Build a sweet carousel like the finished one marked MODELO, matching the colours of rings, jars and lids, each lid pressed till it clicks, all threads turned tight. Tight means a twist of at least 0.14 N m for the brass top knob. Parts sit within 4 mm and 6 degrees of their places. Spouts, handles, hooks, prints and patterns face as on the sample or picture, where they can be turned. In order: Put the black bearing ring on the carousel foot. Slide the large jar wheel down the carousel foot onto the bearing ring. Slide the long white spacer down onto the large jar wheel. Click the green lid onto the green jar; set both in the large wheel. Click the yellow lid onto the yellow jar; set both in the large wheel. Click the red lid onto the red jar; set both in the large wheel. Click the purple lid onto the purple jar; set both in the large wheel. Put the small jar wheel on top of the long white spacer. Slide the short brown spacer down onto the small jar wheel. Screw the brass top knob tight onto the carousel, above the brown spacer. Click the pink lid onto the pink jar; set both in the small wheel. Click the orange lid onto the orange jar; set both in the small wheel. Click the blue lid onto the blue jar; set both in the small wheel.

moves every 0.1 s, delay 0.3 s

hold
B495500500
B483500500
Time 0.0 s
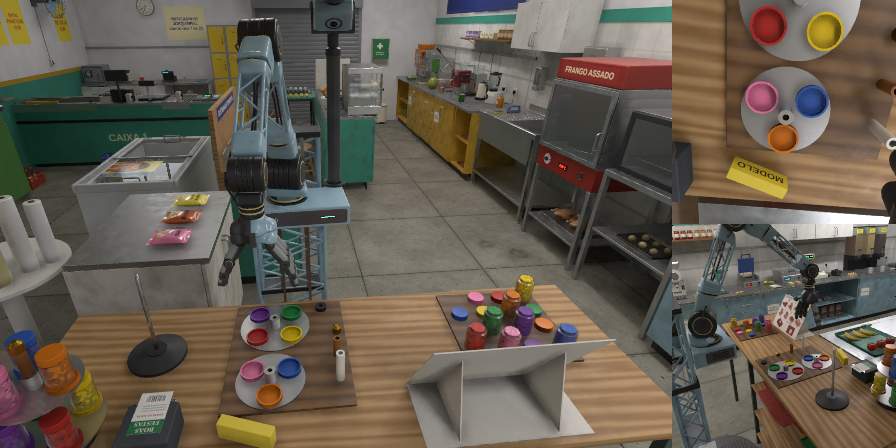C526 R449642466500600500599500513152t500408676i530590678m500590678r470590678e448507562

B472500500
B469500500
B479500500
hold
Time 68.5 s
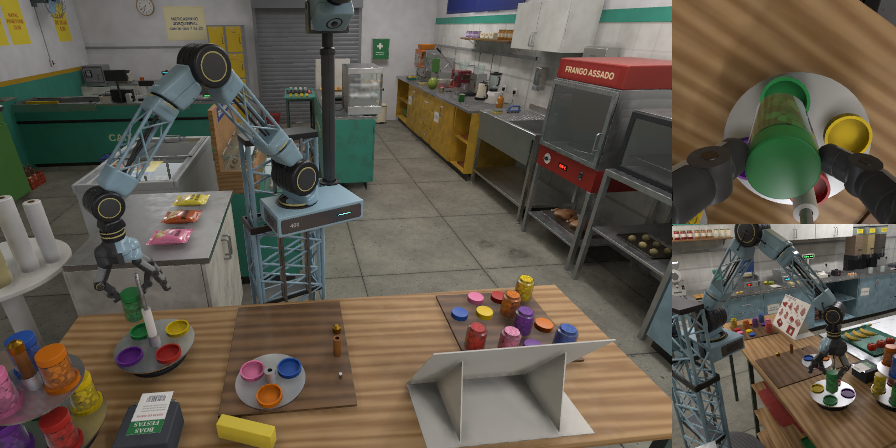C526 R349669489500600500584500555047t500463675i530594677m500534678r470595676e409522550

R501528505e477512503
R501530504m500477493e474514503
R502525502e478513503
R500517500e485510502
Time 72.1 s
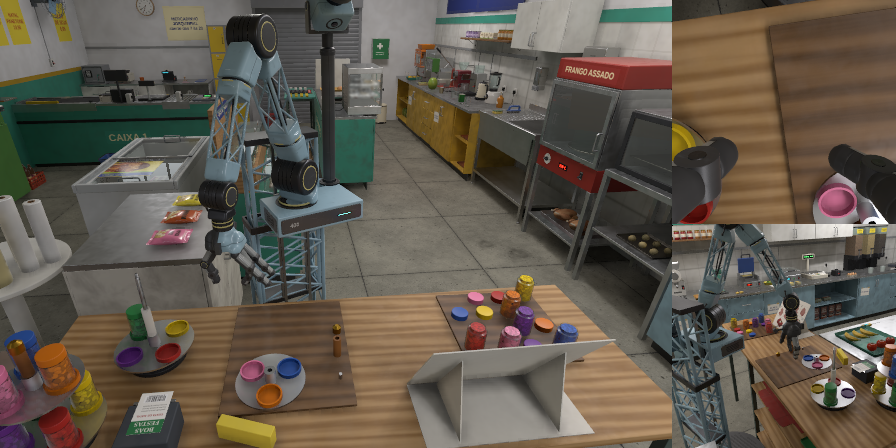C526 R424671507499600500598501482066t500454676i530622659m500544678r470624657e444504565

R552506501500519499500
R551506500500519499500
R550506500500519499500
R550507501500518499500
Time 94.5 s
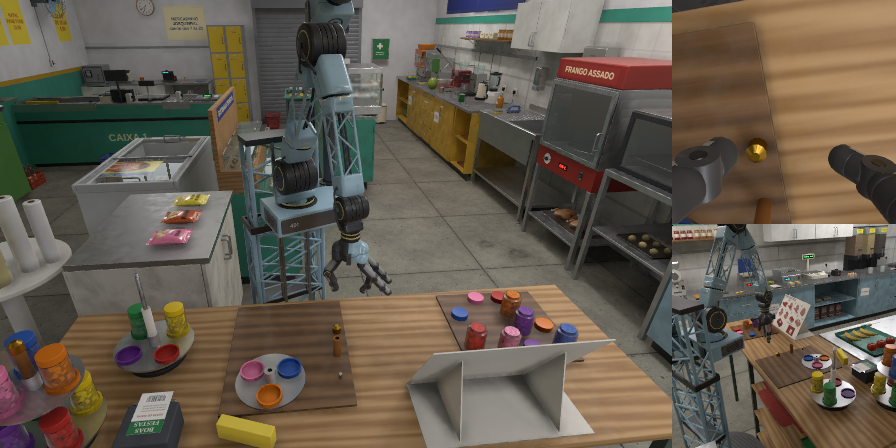C526 R518685515499600500600501495066t500454676i530625657m500543678r470623659e494510555

R572505514500482499500e536513503
R572505514500482499500e535514503
R572505514500483499500e534516501
R572504514500483499500e534517501
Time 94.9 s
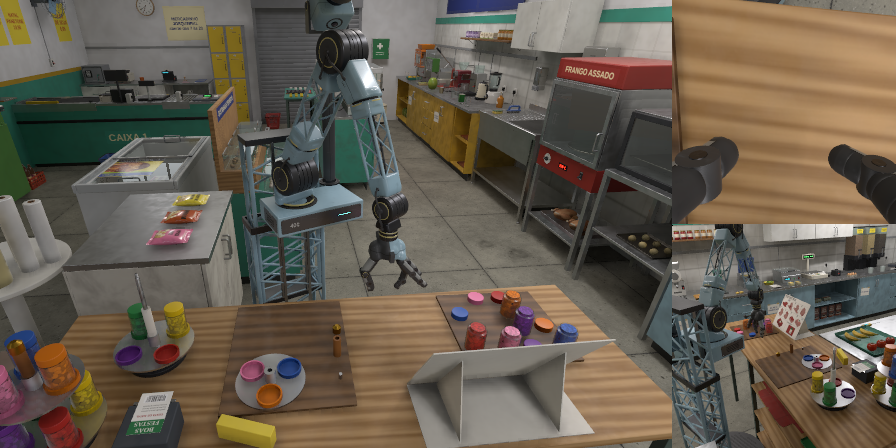C526 R544687520499600500599501516066t500454676i530625657m500543678r470623659e506514556

R572505514500483499500e533519501
R572505514500483499500e533521500
R572505514500484499500e533523500
R572504514500485499500e534524501
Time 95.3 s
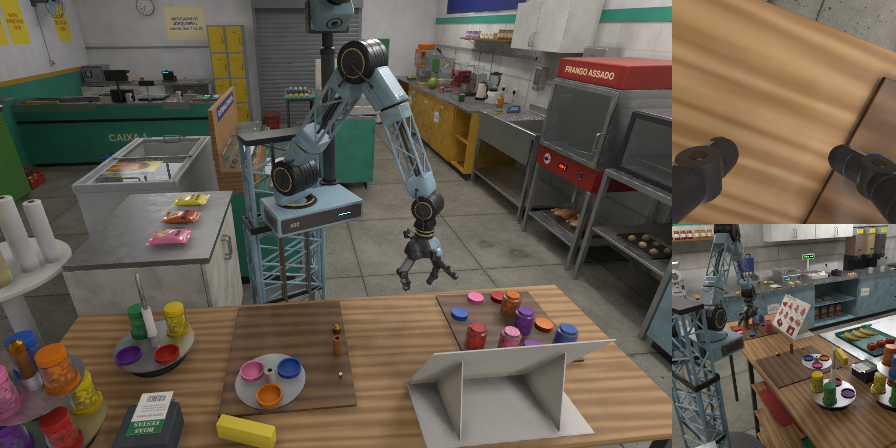C526 R573689525499600500592501540066t500454676i530625657m500543678r470623659e521520557

R571505515500487499500e535527502
R571505514500489499500e535528503
R571505514500492499500e535531504
R571505514500494499500e535533505
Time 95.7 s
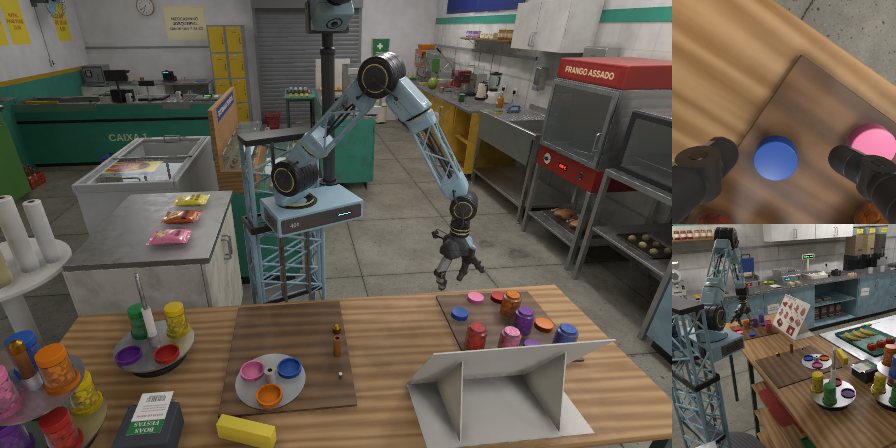C526 R606691532499600500579501561066t500454676i530625657m500543678r470623659e538532558

R565505513500496499500e532533506
R557504511e528530507
R541502507
R527501504
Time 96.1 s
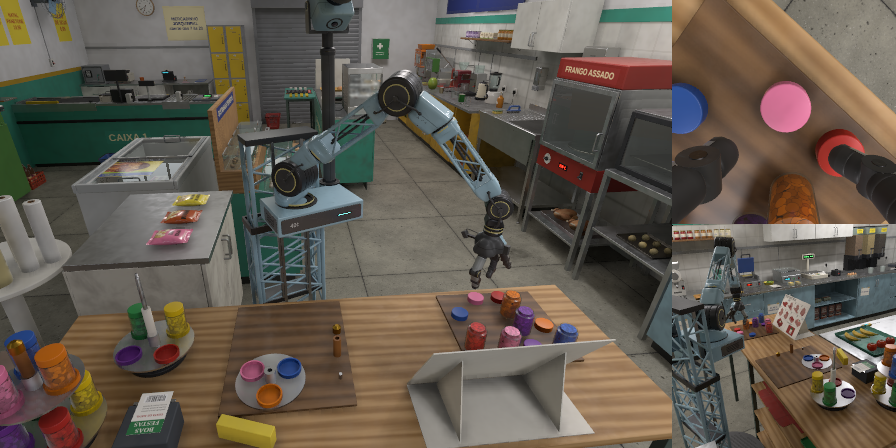C526 R634693537499600500573501568066t500454676i530625657m500543678r470623659e553546560

R513500502
hold
hold
hold
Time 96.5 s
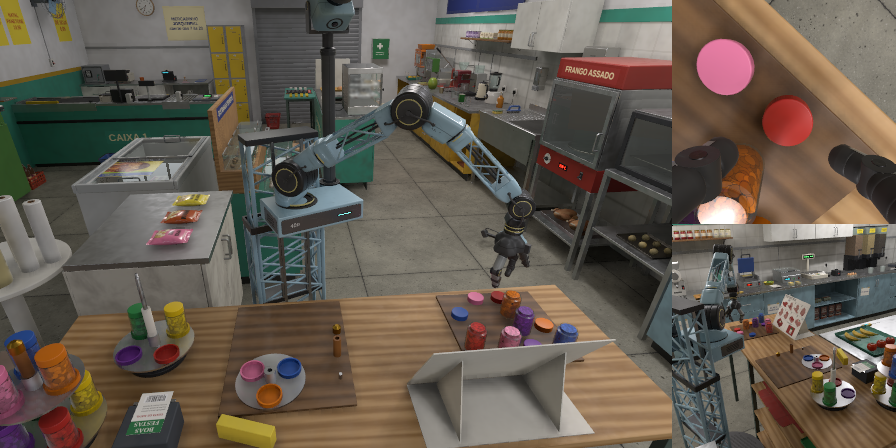C526 R647694540499600500573501568066t500454676i530625657m500543678r470623659e559553561

R499500499
hold
hold
hold
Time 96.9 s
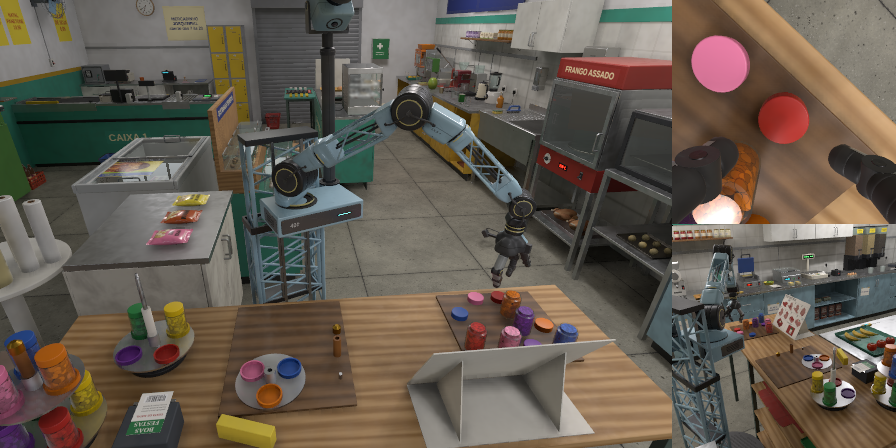C526 R647694540500600500573500568066t500454676i530625657m500543678r470623659e559553562

R499500499
hold
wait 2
R499507500
R499516500
